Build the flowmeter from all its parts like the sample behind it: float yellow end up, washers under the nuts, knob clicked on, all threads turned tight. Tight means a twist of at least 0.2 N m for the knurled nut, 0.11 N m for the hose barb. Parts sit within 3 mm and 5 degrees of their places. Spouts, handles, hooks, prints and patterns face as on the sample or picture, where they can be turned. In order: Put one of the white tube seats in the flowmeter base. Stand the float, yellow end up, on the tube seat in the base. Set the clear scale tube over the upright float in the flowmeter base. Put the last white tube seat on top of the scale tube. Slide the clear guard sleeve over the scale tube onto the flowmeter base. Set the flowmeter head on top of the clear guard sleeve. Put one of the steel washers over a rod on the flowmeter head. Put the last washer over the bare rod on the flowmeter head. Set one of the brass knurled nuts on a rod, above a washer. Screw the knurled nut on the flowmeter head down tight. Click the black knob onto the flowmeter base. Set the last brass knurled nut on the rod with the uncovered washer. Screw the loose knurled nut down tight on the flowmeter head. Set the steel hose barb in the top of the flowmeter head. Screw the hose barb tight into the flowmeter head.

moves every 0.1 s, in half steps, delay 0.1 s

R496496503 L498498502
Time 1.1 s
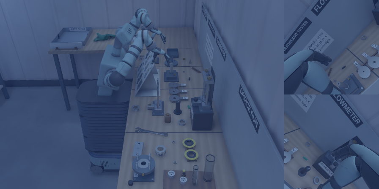C535 R520697614500600500600500497081t513490603i518589604m503590605e456697572 L519700700500600500400500503081t513510603i518411604m503410605e488671774

B499498501
B497492503
L496496501 B494485506
R495498495 B491477509
B489469512
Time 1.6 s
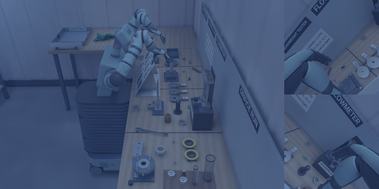C535 R519697612500600499600500498081t513490603i518589604m503590605e455697569 L517701698500600500400500502081t513510603i518411604m503410605e486671772

B486463515
B484457518
B482451520
B480446521
B479442523
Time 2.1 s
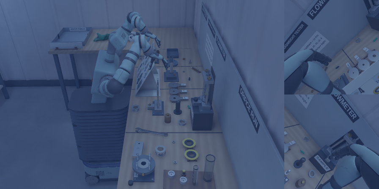C535 R515697595500600500600500505081t513490603i518589604m503590605e454697550 L508701681500600500400500495081t513510603i518411604m503410605e473671754

B478439524
B477437525
B476435526
B476435526
B477436526
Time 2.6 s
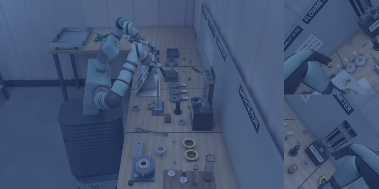C535 R511697570500600500599500514081t513490603i518589604m503590605e455697520 L496700654500600500401500486081t513510603i518411604m503410605e454671725

B477437525
B478439524
B479443523
B481447521
B482452519
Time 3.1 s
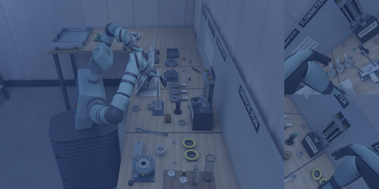C535 R510697545500600500597500523081t513490603i518589604m503590605e459697490 L487700628500600500403500477081t513510603i518411604m503410605e438671694

B484458517
B487464515
B489471512
B491478509
B494485506
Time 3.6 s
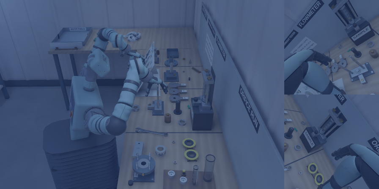C535 R510697531500600500596500529081t513490603i518589604m503590605e463697471 L482700611500600500404500471081t513510603i518411604m503410605e429671674

B498493503
hold
hold
hold
hold
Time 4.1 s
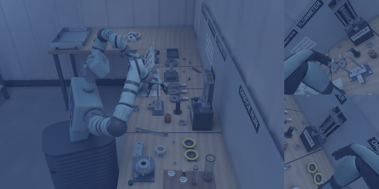C535 R511697530500600500595500530081t513490603i518589604m503590605e464697468 L482701610500600500405500470081t513510603i518411604m503410605e428671670

hold
hold
hold
L497498504
hold
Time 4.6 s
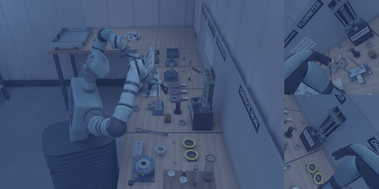C535 R511697529500600500595500530081t513490603i518589604m503590605e464697468 L482700610500600500405500470081t513510603i518411604m503410605e428671670

hold
R494490499e494490499 L496490499
R492478499e482472499 L494478499e487476496
R490464500500500498500e472452497 L490466500500500498500e477458492
R490452500e468438499 L490454500e477450492
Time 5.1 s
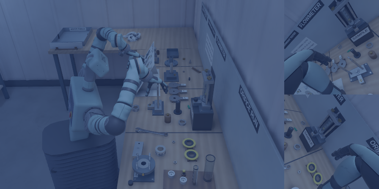C535 R510694529500600500595500530081t513490603i518589604m503590605e462694467 L482697609500600500405500470081t513510603i518411604m503410605e426668669

R492444501e465428502 L492446501e479446490
R496444501e466428506 L496446501e482448489
R500454502e473436504 L500456502e487454492
R502458502e475440502 L502460502e491458494
R500458502e473438504 L500458502e491456494
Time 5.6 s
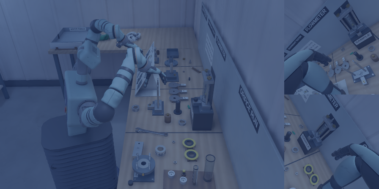C535 R509681529501600500595499530081t513490603i518589604m503590605e453676468 L480684609501600500405501470081t513510603i518411604m503410605e420654666

R498458502500500498500e473438504 L498458502e489456494
R496458501e475440504 L496458501e491458494
R496460501e479442507 L497460504e492460497
R497462504e480442509 L499462504e492460497
R501462504500500500500e480440511 L500462502e493460495
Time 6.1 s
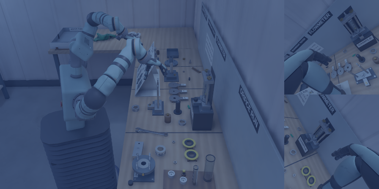C535 R509670529501600500595499530081t513490603i518589604m503590605e446659469 L480673609501600500405501470081t513510603i518411604m503410605e417641664

R502460502e480440513 L500462502e495460495
R500460502e478440512 L500462502e495460495
R498464502500500500500e480442511 L500466502e497462495
R500474502e482446509 L500474502500500500500e498464498
R500486502e486464510 L500486502e500480500
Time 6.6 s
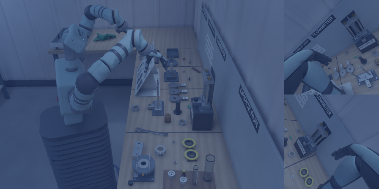C535 R510660529500600500595500530081t513490603i518589604m503590605e439643472 L481663609500600500405501470081t513510603i518411604m503410605e415630663

R500496502500500500500e493486507 L499496504e502496500
hold
L500496502
hold
hold
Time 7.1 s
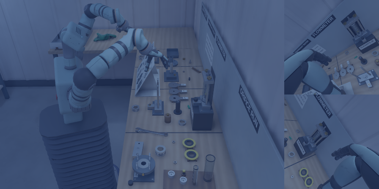C535 R511660529500600500595500530081t513490603i518589604m503590605e438638473 L482663610500600500405500470081t513510603i518411604m503410605e415628663

hold
L496500501498502502500
L500508502497506504500
L501516504497510506500e521524520
L501524504495516507500e530536529
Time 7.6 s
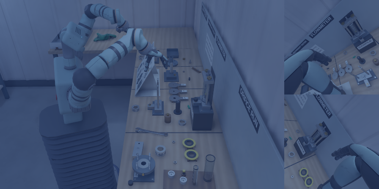C535 R510660529500600500595500530081t513490603i518589604m503590605e438638473 L482665610498600499404498473081t513510603i518411604m503410605e415629664

L501530506492518509500e531544536
L500534510490520511500e532552540
L499536516488522510500e531564548
L500538522487522508500e528576551
L499540530485522506500e521586556
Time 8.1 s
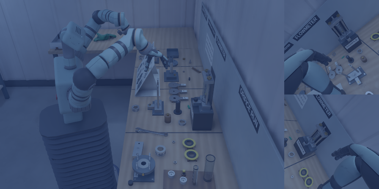C535 R511660529500600500595500530081t513490603i518589604m503590605e437638473 L483674612489599492401488492081t513510603i518411604m503410605e423642674

L499540540483522503500e513592557
L498540548484520501500e503598557
L496542560484516499500e493606556
L494544570487512496500e479606555
L489544577487508494500e463600549
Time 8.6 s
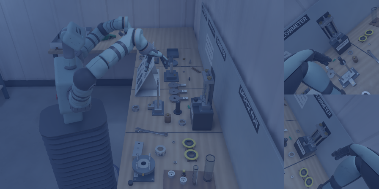C535 R511660529500600500595500530081t513490603i518589604m503590605e437638473 L483687625485597480402488513081t513510603i518411604m503410605e425668690

L484546584491504492500e452598545
L479548590495500491500e441590539
L474548593500498490500e432582533
L468546592504496490500e422570528
L461544589509492493500e424558520
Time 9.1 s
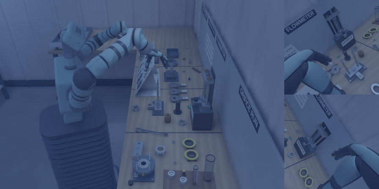C535 R511660529500600500595500530081t513490603i518589604m503590605e437638473 L478700649494596474401498515081t513510603i518411604m503410605e410694702

L457540586513492494500e425546514
L455536578515494496500e425536510
L454530569516494499500e430524507
L457524562516494499500e435514503
L459522552516494501500e445510501
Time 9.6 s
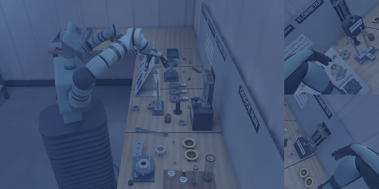C535 R510659529500600500595500530081t513490603i518589604m503590605e437638473 L467711672501599486400502508081t513510603i518411604m503410605e388706706

L462516542516496503500e453504500
L468510533514496502500e466498498
L476504524512498502500e472496499
L483502515508498501500e482496499
L490500509e488498500
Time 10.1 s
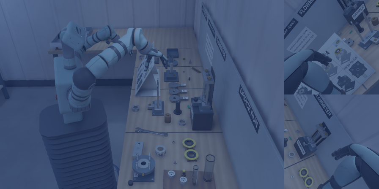C535 R510659529500600500595500530081t513490603i518589604m503590605e437638473 L458715683500600498400500505081t513510603i518411604m503410605e376707706

L496498501502500500500
hold
hold
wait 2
L496496497
L496494497
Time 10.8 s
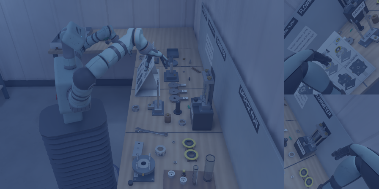C535 R510659529500600500595500530081t513490603i518589604m503590605e438638473 L458715683500600500400500505081t513510603i518411604m503410605e374707706

L496494497
hold
hold
hold
R500496488500498500500
R507496459498494500500
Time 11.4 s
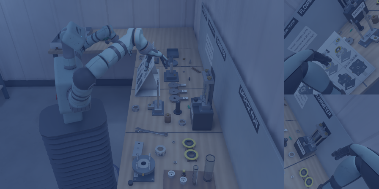C535 R511659529500600500595500530081t513490603i518589604m503590605e438638473 L457714683500600500400500505081t513510603i518411604m503410605e374706706

R515502421498490500500
R521514384498482500500e507556444
R526536358496474501500e511574435 L499496496
R530566347493466505500e519596432
R531600351495456507500
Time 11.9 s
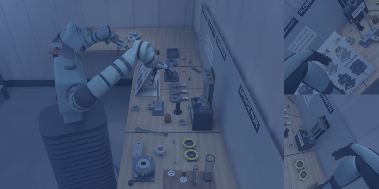C535 R516665502500600498589501546081t513490603i518589604m503590605e439651460 L457714683500600500400500505081t513510603i518411604m503410605e374707706

R530634369495446507500e536628453
R530660404497438506500e543638471
R529674446499430504500e550638492
R523674486502428502500
R517660517504430501500
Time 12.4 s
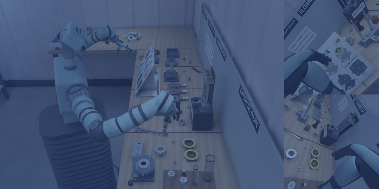C535 R525707475497600496549505587081t513490603i518589604m503590605e450687450 L458714683500600500400500505081t513510603i518411604m503410605e374707706

R512630535505438497500
R508598540505450497500
R503562531505466497500
R499528518502484498500
R497506506
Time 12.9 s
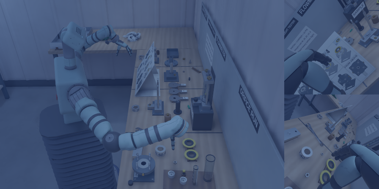C535 R529736484500600500504500600081t513490603i518589604m503590605e460709457 L458714683500600500400500505081t513510603i518411604m503410605e374707706

hold
hold
hold
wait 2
R496494499
hold
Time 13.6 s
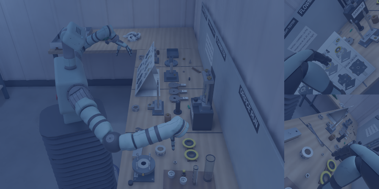C535 R529736484500600500504500600081t513490603i518589604m503590605e461710457 L458714683500600500400500505081t513510603i518411604m503410605e374707706

R496494501
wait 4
Ri501500500
Ri502500500m501500500
Rm502500500
hold
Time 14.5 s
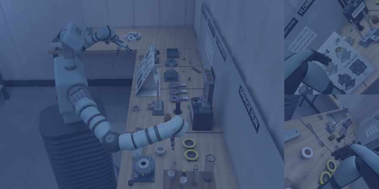C535 R528736484500600500504500600081t513490603i519589604m504590605e461710457 L458714683500600500400500505081t513510603i518411604m503410605e374707706

hold
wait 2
R498506498t500501500i500496501m500498500
R497520493500504500500t500507501i500490501m500493500
R496540489500508500500t500512501i500486501m500488500
R496560485500512498500t500515501i500488500m500488500
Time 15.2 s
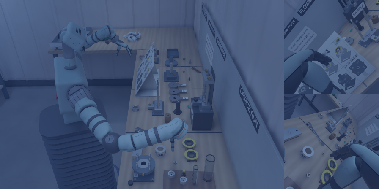C535 R528739483500600500506500600078t513494604i520582606m505585605e460711457 L458714683500600500400500505081t513510603i518411604m503410605e374707706

R497578481500514498500t500513500i500490500m500488500
R496590477500516500500t500505500i500496500m500495500
R496596475500518500500t500504500i500497500m500495500
R496594477500518500500t500506500m500498500
R497582483500514500500t501521497i500491499m500491498
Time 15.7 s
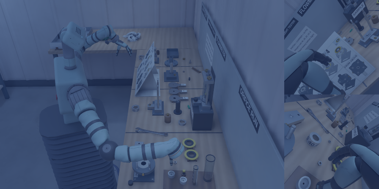C535 R528763477500600501521499598052t513507605i520571605m505573605e455724458 L458714683500600500400500505081t513510603i518411604m503410605e374707706

R496568489498512498500t500503500i500498500m500498500
R497546493498510498500t500496500i500501500
R498526498
R498510500500502500500
hold
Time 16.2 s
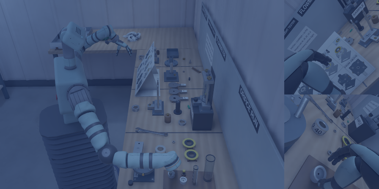C535 R528778475500600501529499596046t513511604i520569605m505570605e452732461 L458714683500600500400500505081t513510603i518411604m503410605e374707706

hold
R496502499498500500500
R494512499
R494522499
R496526499
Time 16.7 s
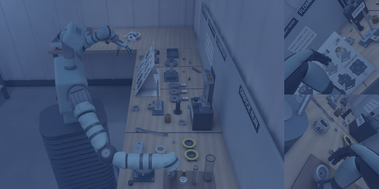C535 R527781475500600500530500596048t513509604i520569605m505570605e452733461 L458714683500600500400500505081t513510603i518411604m503410605e374707706

R498520500
R498512500
R498504500
hold
hold
